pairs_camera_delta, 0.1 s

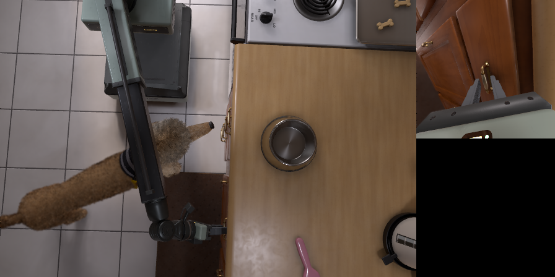R 55 339 1117, 79 17 59, 60 -6 -80, 28. Camera 1925, 1 -10 -100

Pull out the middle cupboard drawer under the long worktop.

position x=+3 y=+0 z=+2 rotation rx=+0.0 ry=-0.8 rz=+0.1
